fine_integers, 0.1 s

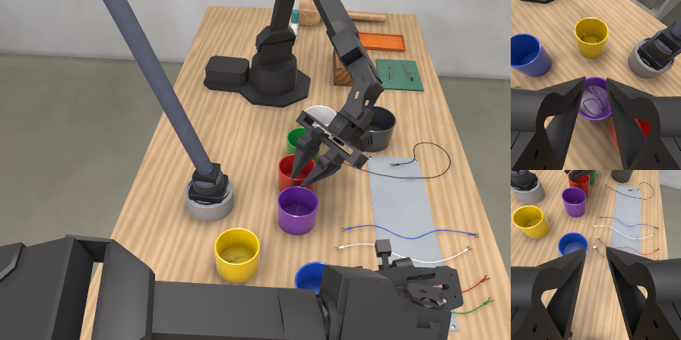R 303 -244 193, -9 71 -70, 95 28 16, 25. L 186 -13 126, -48 -50 -72, -74 68 2, 25. Camera 212 -594 706, -14 70 -70, 98 19 0
30320,-24447,19303,-14236,-20485,-7816,2463,18633,-1307,12619,9802,-22014,3662,2468

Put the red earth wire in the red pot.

32189,-26594,19299,-15207,-19992,-8179,2462,18646,-1318,12601,9802,-22016,3662,2461
